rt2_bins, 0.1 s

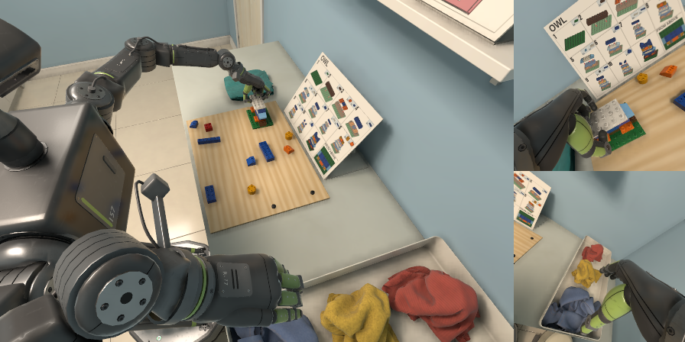R 370 -261 414, 0 0 -100, 100 0 0, 96, tips 15 -12 123, 21 106 124, 4 106 125, -13 107 122, -28 104 102. L 503 550 101, 2 -14 -99, -100 -9 -1, 26, tips 17 -19 107, 17 -76 107, 6 -45 63, -10 -43 56, -22 -42 51. Base. Camera 377 -349 820, 7 59 -80, 99 -16 -3

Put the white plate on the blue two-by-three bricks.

0 128 128 128 128 128 128 0 128 128 128 128 128 128 128 128 128 128 128 128 128 128 128 128 128 127 128 128 128 226 128 133 129 128 123 129 128 128 128 128 128 128 128 128 128 128 128 128
